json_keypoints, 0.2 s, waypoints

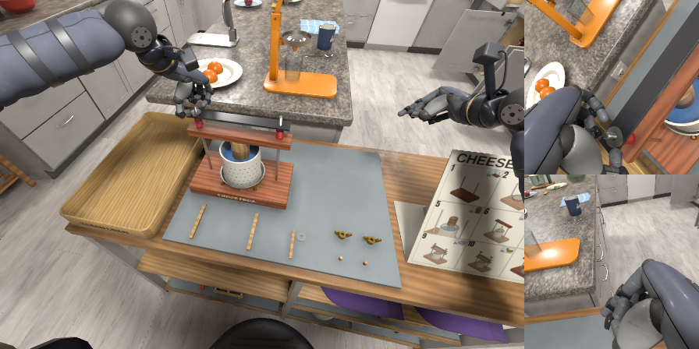R 598 -321 269, 36 59 -72, 85 -52 0, 0, tips 21 44 80, 17 47 124, 6 43 75, -10 40 66, -22 39 60. L 594 184 261, -9 12 -99, -86 49 14, 22, tips 17 -21 106, 16 -73 108, 6 -43 74, -10 -41 65, -22 -39 59. Base. Head 2 51. Camera 127 3 597, 63 2 -77, 4 -100 0
{"right": {"points": [554.6, -392.1, 355.1, 589.5, -315.6, 268.9, 606.6, -326.0, 268.9], "thumb": [21.2, 43.7, 80.4], "index": [17.4, 46.7, 124.2], "middle": [5.7, 43.1, 74.9], "ring": [-10.2, 40.0, 66.1], "little": [-22.4, 38.8, 59.8]}, "left": {"points": [604.6, 170.2, 379.5, 575.5, 194.8, 263.8, 611.7, 174.1, 257.9], "thumb": [16.5, -21.0, 106.3], "index": [16.5, -72.9, 107.7], "middle": [6.2, -43.4, 74.2], "ring": [-10.0, -41.1, 64.5], "little": [-21.6, -39.4, 59.0]}, "base": [0.0, 0.0, 0.000], "head": [0.038, 0.884]}

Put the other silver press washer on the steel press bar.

{"right": {"points": [554.4, -392.3, 355.2, 589.3, -315.8, 269.0, 606.4, -326.2, 268.9], "thumb": [21.2, 43.8, 80.0], "index": [17.0, 48.1, 124.7], "middle": [5.7, 43.1, 74.8], "ring": [-10.2, 40.0, 66.0], "little": [-22.3, 38.8, 59.7]}, "left": {"points": [601.8, 168.1, 395.3, 571.6, 193.3, 279.8, 610.1, 171.3, 273.6], "thumb": [16.5, -19.2, 106.3], "index": [16.5, -74.7, 107.7], "middle": [6.2, -43.6, 73.7], "ring": [-10.0, -40.1, 65.5], "little": [-21.5, -39.4, 58.9]}, "head": [0.039, 0.883]}
